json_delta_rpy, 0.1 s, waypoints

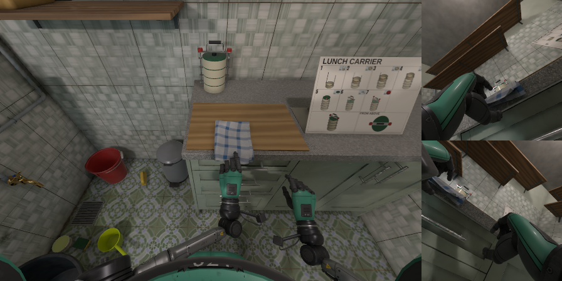R 377 -291 841, 90 0 -44, 44 -1 90, 24, tips 15 20 124, 15 74 125, 7 43 74, -10 41 66, -21 39 60. L 438 -91 900, 98 -8 -20, -21 -1 -98, 36, tips 15 -12 125, 15 -82 125, 6 -44 74, -10 -40 66, -21 -39 60. Base. Head 0 45. Camera 100 0 1389, 67 0 -74, 0 -100 0

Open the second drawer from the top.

{"right": {"position": {"x": 0.0, "y": 0.4, "z": 0.6}, "rotation": {"roll": 0.1, "pitch": 0.0, "yaw": 0.1}, "grip": 0.26, "thumb": {"thumb_x": -0.2, "thumb_y": -0.4, "thumb_z": 0.0}, "index": {"index_x": 0.0, "index_y": 0.1, "index_z": 0.0}, "middle": {"middle_x": 0.0, "middle_y": 0.6, "middle_z": -0.7}, "little": {"little_x": 0.3, "little_y": -0.1, "little_z": 0.1}}, "left": {"position": {"x": 13.0, "y": -0.1, "z": 6.7}, "rotation": {"roll": 0.0, "pitch": 0.1, "yaw": 0.0}, "grip": 0.33, "thumb": {"thumb_x": 0.0, "thumb_y": -4.0, "thumb_z": 0.0}, "index": {"index_x": 0.0, "index_y": 3.0, "index_z": 0.0}, "middle": {"middle_x": -0.1, "middle_y": 0.4, "middle_z": -0.7}, "ring": {"ring_x": -0.1, "ring_y": -1.0, "ring_z": -0.8}, "little": {"little_x": 0.2, "little_y": 0.1, "little_z": 0.0}}, "base": {"forward": 0.2, "left": 0.0, "turn_left": 0.0}}
